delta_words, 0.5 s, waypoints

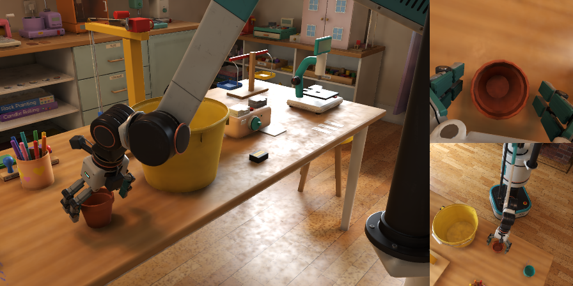R -281 504 773, -35 88 31, 66 0 75, 120. Camera 556, 0 41 91, 100 0 0

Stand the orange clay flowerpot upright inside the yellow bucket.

R right 0 tipaway 0 close 52
